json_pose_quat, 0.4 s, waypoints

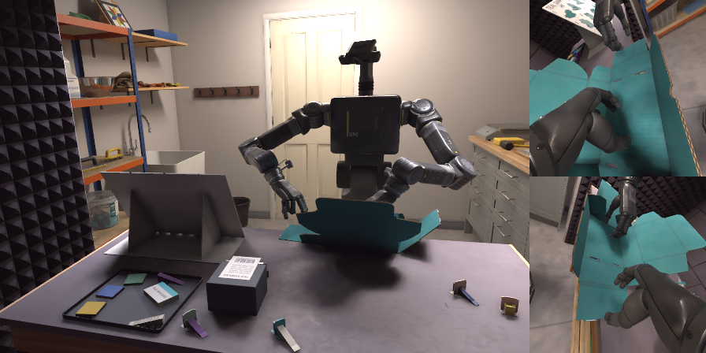R 490 -213 955, 2 5 -100, 47 88 5, 57, tips 15 11 125, 24 83 125, 6 83 126, -10 41 66, -21 39 59. L 511 50 941, -1 0 -100, -38 92 1, 57, tips 15 -11 124, 23 -83 125, 6 -83 125, -10 -40 66, -22 -39 60. Base. Camera 1679 75 1414, -92 -30 -24, -30 95 -4
{"right": {"position": [0.490, -0.213, 0.955], "rotation": [0.006, 0.242, 0.970, 0.025], "gripper": 0.057, "thumb": [0.015, 0.011, 0.125], "index": [0.024, 0.083, 0.125], "middle": [0.006, 0.083, 0.126], "ring": [-0.010, 0.041, 0.066], "little": [-0.021, 0.039, 0.059]}, "left": {"position": [0.511, 0.050, 0.941], "rotation": [0.003, 0.194, -0.981, -0.002], "gripper": 0.057, "thumb": [0.015, -0.011, 0.124], "index": [0.023, -0.083, 0.125], "middle": [0.006, -0.083, 0.125], "ring": [-0.010, -0.040, 0.066], "little": [-0.022, -0.039, 0.060]}, "base": [0.000, 0.000, 0.000]}

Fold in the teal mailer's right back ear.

{"right": {"position": [0.489, -0.211, 0.955], "rotation": [0.005, 0.242, 0.970, 0.025]}, "left": {"position": [0.510, 0.052, 0.903], "rotation": [0.001, 0.195, -0.981, -0.001], "little": [-0.021, -0.039, 0.060]}}
